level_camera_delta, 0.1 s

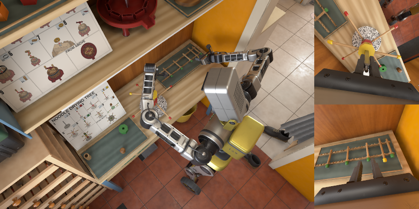R 285 1354 1060, -53 65 54, 72 0 70, 26. L -56 1198 701, 0 100 0, -6 0 -100, 14. Base. Camera 1471, -2 90 44, 100 2 0

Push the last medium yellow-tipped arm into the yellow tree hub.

R514517548501504501500 L502491500500525501486 B500500500
